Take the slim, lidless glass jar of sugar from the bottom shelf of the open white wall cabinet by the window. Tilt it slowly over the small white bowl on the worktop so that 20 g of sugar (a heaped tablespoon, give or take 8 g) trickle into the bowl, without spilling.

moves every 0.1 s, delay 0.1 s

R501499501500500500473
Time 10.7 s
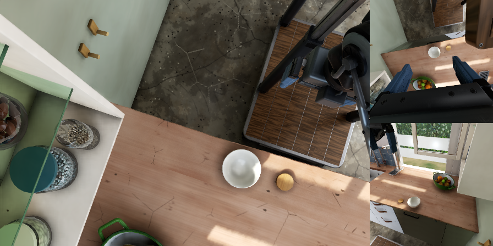C584 R555658284500600500594500467094e593643215

R492504502503498501500
R479512502507494504500
R467519501512490506500
R458523500516487507500
R455523498519485508500
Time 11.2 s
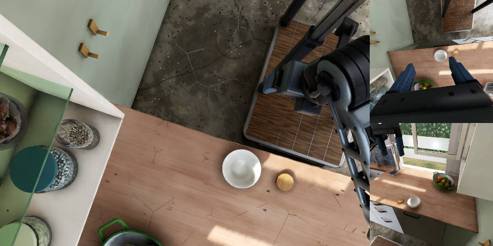C584 R544664284493599513597509478074e592649212

R456523496520484509500
R458521493520484510500
R459518490519484510500
R460515488520484509500
R460514486520483509500
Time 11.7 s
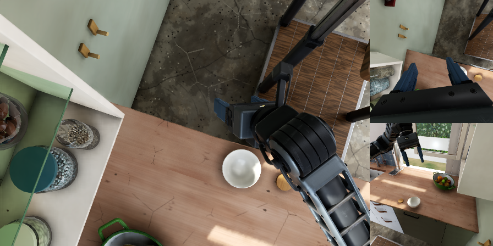C584 R518677279468584544595527517067e593675200

R462512484520483510500
R464510483520483510500
R463509481520484510500e507548492
R462509481520484509500
R462510480520483509500
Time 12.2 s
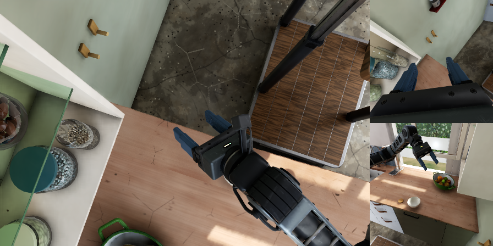C584 R499683271443560556581529551067e596694195

R461510480520483510500
R461510480520484510500
R459511480520484509500
R460512482519484509500
R461513485518485508500
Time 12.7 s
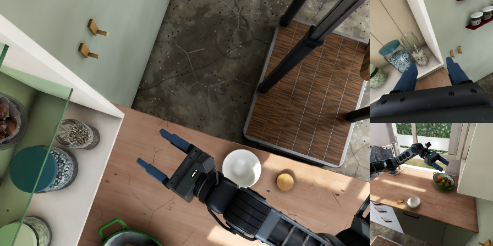C584 R477690259419528552557515581067e597716197

R466512488515487507500
R471511491512489506500
R481507494508493504500
hold
hold
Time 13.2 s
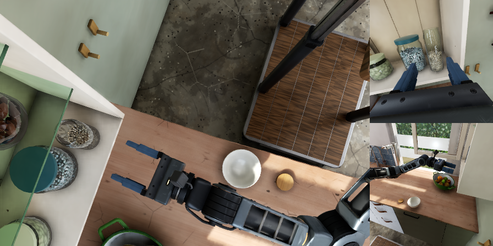C584 R462696254409509540540500592067e592733206

hold
R501498501500499500500
R499499503
R494505508500501500500
R488509511500502501500
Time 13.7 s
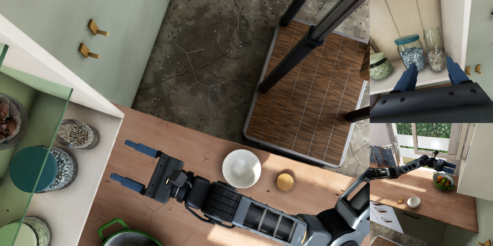C584 R461697255408509539539500592067e592733206

R482508514500502501500
R479505515
R480501512500501500500
R484499509
R492498505
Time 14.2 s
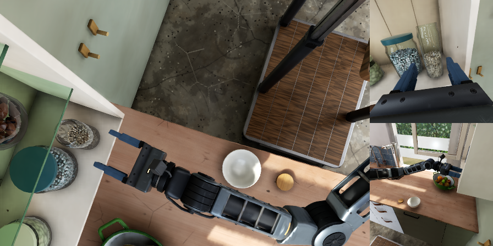C584 R451700261410508542542500591067e585731212

hold
R502498501
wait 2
R501498501
R502497501
R502496502
hold
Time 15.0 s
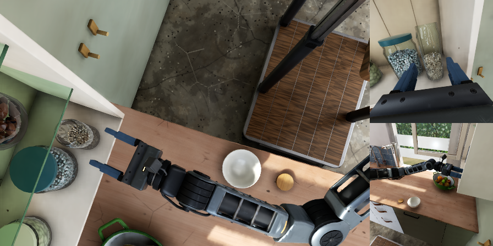C584 R449700262410508542542500591067e583730213

hold
R502498501
hold
R497499503
R487500507
R478500511
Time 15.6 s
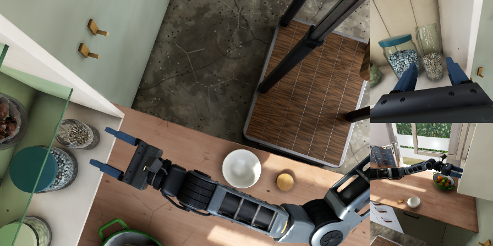C584 R449700262410508542542500591067e582730213

R476500512
R478500511
R479499510500500499500
R481498510
R485498509
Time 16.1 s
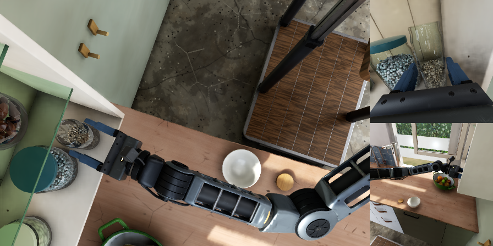C584 R437701268410509542543500590067e573725221

R490498506
R496498503
R500498502
hold
R501498501499500500460
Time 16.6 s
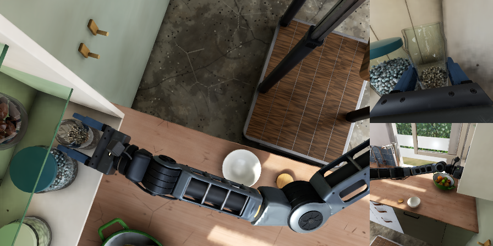C584 R431701270410509542543499590067e569722225

R502498501499500500460
R502498501500500500460
hold
hold
hold
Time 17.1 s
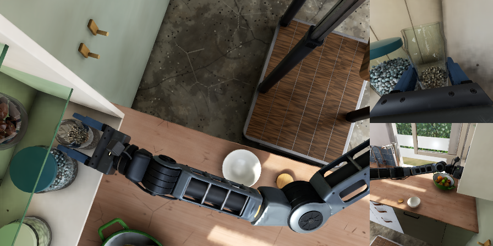C584 R431701270410509542543500590064e569722225

R501498501500500501490
R501498501500500501490
R502498501500500500490
hold
hold
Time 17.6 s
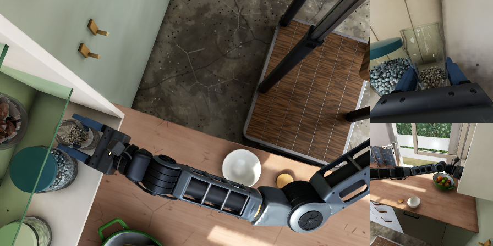C584 R431701270410509542543500590063e569722225

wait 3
R506492499
R512487496
R523485490
R533488486
R541492483
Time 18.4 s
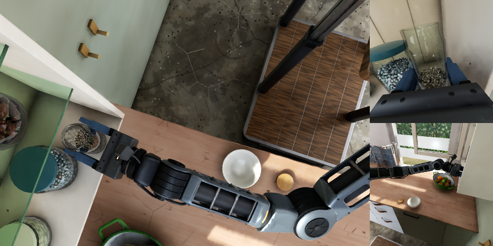C584 R438698267410509542542500591063e572722221

R545496483
R550503486501503499500
R553511491502505498500
R554522494503506493500
R552530497505506488500
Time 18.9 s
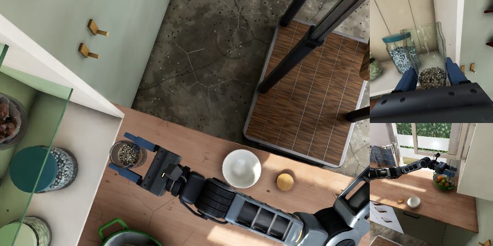C584 R463701259412511546546497589063e590732207

R551535498505506486500
R551536499505506485500
R551536500505506484500
R551536500505506484500
R551535500505506484500
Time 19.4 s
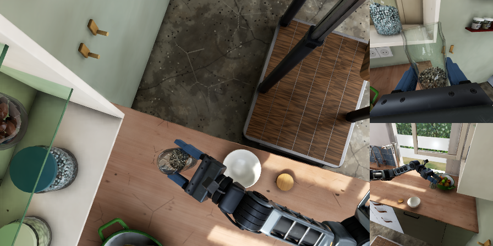C584 R493724257424531557550473582063e616745200

R552535500505506483500e536516498
R553536500504506482500
R553534500504506482500
R554534500504506482500
R555534500504506482500
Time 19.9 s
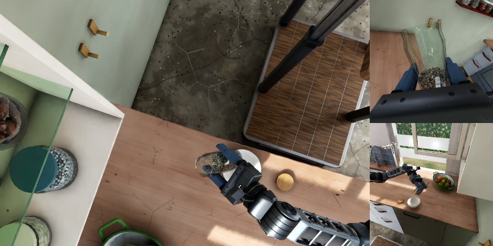C584 R518742256440546566547453575063e632752199

R554533500503506482500
R554532500502506481500
R555532499502506480500
R554531498502506479500e529501502
R551529498502506479500e524499501
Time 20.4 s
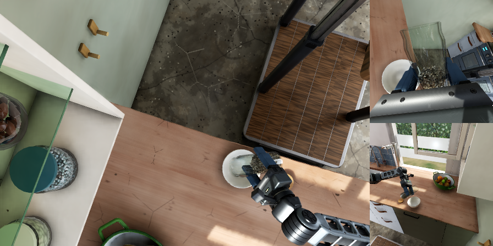C584 R548761255465559573534436569063e651755200

R546526499502506480500
R536521499501505483500
R525515499500504487500
R513507499500503493500
R505501500
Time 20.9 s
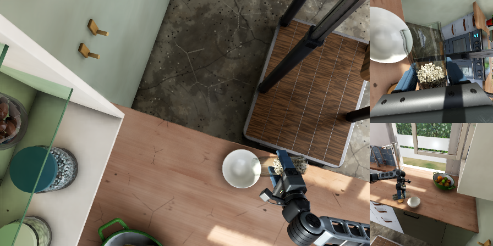C584 R567773253489564576519426565063e661753200

hold
hold
hold
hold
R499498501
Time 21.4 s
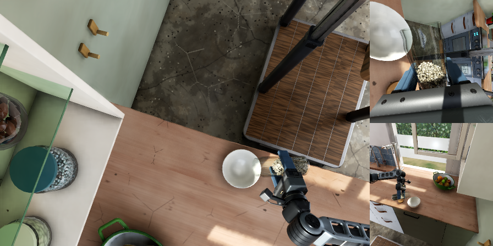C584 R567773253490564576519426565063e661753199

R498498502
hold
hold
hold
hold
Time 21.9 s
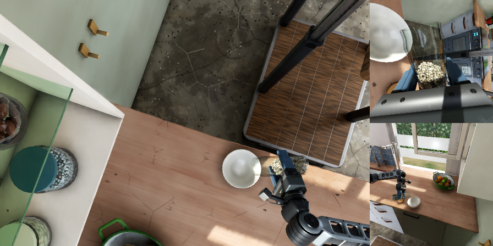C584 R567773253490564576519426565063e661753199

hold
hold
R501500500500500496500
R502501500500500493500
R501502500500500491500
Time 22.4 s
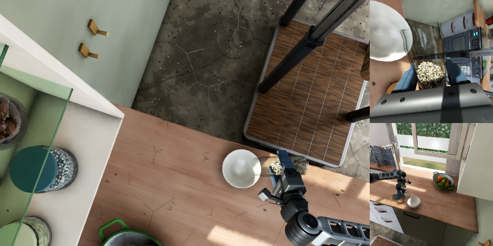C584 R567774253494565576515425565063e659752198

R501503499500500490500
R501503499500500489500
R501501499500500489500
R501500500500500489500
R501499500500500488500
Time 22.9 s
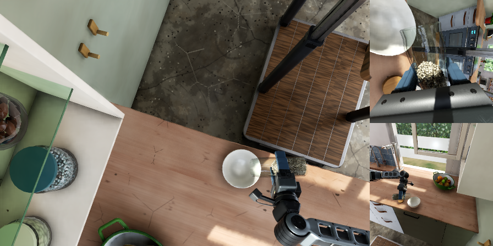C584 R568776252506564576500424565063e653748195

R500498500500500488500
R499496500501500489500
R500495499500500490500
R500495500500500491500
R499495499500500491500
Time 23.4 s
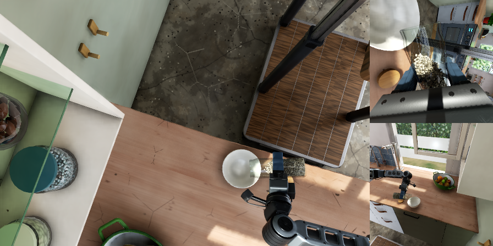C584 R567775252518562576486425564063e647744193

R499494500500500492500
R499494500500500493500
R499495501501500493500
R499495501501500494500
R499495501500500495500
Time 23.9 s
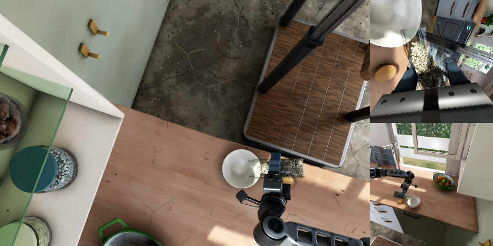C584 R566773252526558577475427564063e641741191

R499496500500500496500
R499496500500500496500
R499496501500500497500
R499496501500501497500
R500496501500500497500
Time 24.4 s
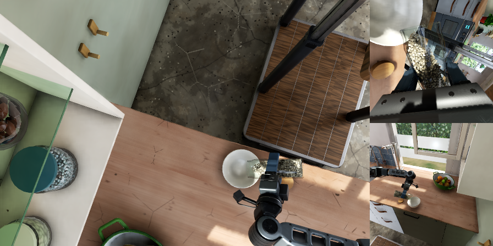C584 R566772252531556577470429564063e637739191

R500496501500500497500
hold
hold
hold
hold
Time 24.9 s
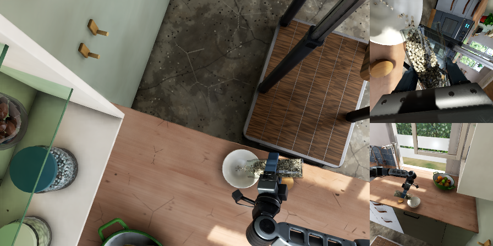C584 R566771252532555577469430564063e636738191

hold
hold
R501498500
hold
hold
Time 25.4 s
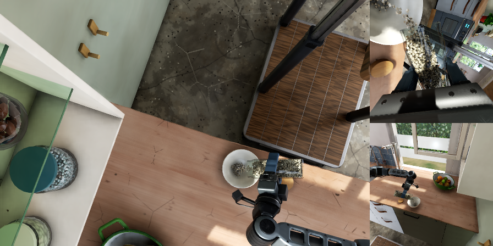C584 R566771251532555577469430564063e636738191

hold
R500498501
hold
hold
hold
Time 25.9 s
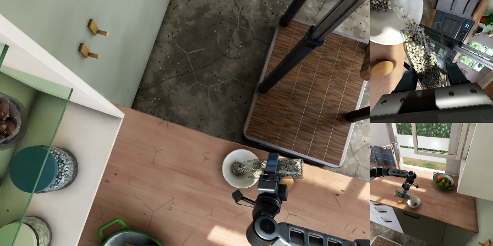C584 R566771251532555577469430564063e636738191

R502501501500500506500
R504505501499500512500
R505505501499500513500e521513505
R504503501500500511500e517512505
hold
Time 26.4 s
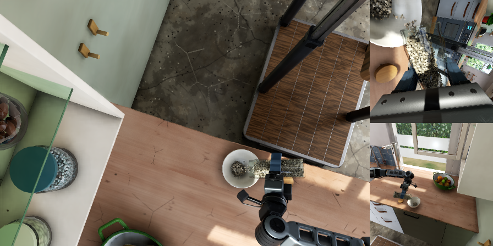C584 R567774251522560577481426564063e644743192

R501499501500500502500
hold
hold
hold
hold
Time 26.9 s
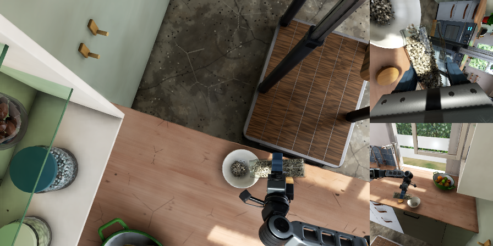C584 R567775252521561577483425564063e645743192

hold
hold
hold
R501500501500500506500
R502501501500500512500
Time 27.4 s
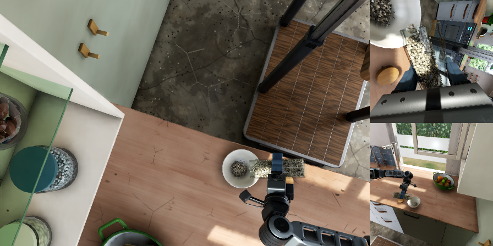C584 R567775252520561577484425564063e645743192

R503500501499499517500
R503498500499499520500
R501493500499500523500
R497488501499500524500
R481479502499498524500
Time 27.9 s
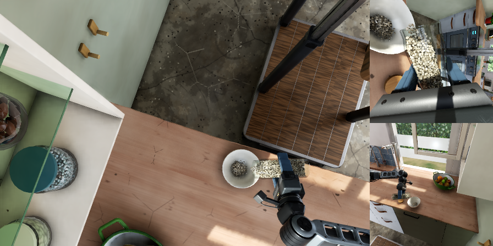C584 R568774251497565576511425565063e658750197

R463470504499495523500
R451466505499494522500e480510505
R447465505499494522500
R445465504498494520500
R445464504498494519500
